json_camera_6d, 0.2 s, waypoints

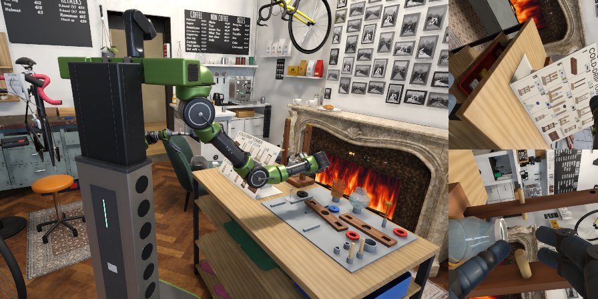R 414 57 1443, -15 -29 94, 8 -96 -28, 25, tips 0 -21 146, 12 20 147, -12 21 146. L -268 -45 1661, 88 33 33, 47 -69 -55, 126, tips 0 75 145, 12 -74 147, -12 -74 147. Base. Camera 657, 2 -95 -31
{"right": {"position": [0.414, 0.057, 1.443], "rotation": [-0.986, -0.031, -0.162, 0.076, -0.956, -0.284], "gripper": 0.025, "thumb": [0.000, -0.021, 0.146], "index": [0.012, 0.020, 0.147], "middle": [-0.012, 0.021, 0.146]}, "left": {"position": [-0.268, -0.045, 1.661], "rotation": [-0.043, -0.641, 0.766, 0.467, -0.691, -0.552], "gripper": 0.126, "thumb": [0.000, 0.075, 0.145], "index": [0.012, -0.074, 0.147], "middle": [-0.012, -0.074, 0.147]}, "base": [0.000, 0.000, 0.000]}

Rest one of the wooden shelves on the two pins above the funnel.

{"right": {"position": [0.409, 0.044, 1.437], "rotation": [-0.986, -0.030, -0.165, 0.077, -0.955, -0.287], "gripper": 0.025, "thumb": [0.000, -0.022, 0.146], "index": [0.012, 0.021, 0.147], "middle": [-0.012, 0.021, 0.146]}, "left": {"position": [-0.268, -0.045, 1.661], "rotation": [-0.043, -0.641, 0.767, 0.465, -0.692, -0.552], "gripper": 0.126, "thumb": [0.000, 0.075, 0.145], "index": [0.012, -0.074, 0.147], "middle": [-0.012, -0.074, 0.147]}, "base": [0.000, 0.000, 0.000]}
